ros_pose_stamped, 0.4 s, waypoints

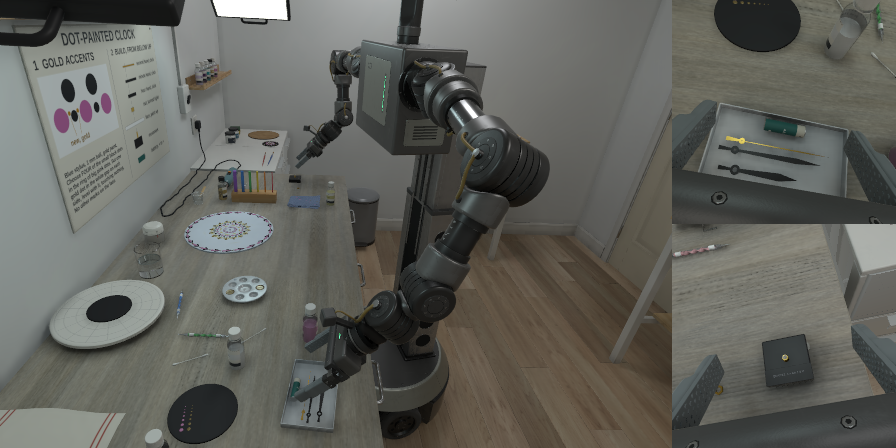R 261 -610 844, 69 -13 -72, -19 -98 0, 110. L 430 595 831, 67 -22 -71, -31 -95 0, 110. Base. Camera 534 1137 1436, -23 -86 -46, -97 23 5
right_pose: {position: {x: 0.2612, y: -0.6100, z: 0.8440}, orientation: {x: 0.922, y: -0.089, z: 0.376, w: 0.036}}
right_gripper: {position: 0.1100}
left_pose: {position: {x: 0.4301, y: 0.5951, z: 0.8311}, orientation: {x: 0.912, y: -0.147, z: 0.379, w: 0.061}}
left_gripper: {position: 0.1100}
base: {forward: 0.0000, left: 0.0000, turn_left: 0.000}

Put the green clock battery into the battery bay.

right_pose: {position: {x: 0.2532, y: -0.6108, z: 0.8308}, orientation: {x: 0.919, y: -0.099, z: 0.379, w: 0.041}}
left_pose: {position: {x: 0.4304, y: 0.5953, z: 0.8309}, orientation: {x: 0.912, y: -0.147, z: 0.379, w: 0.061}}
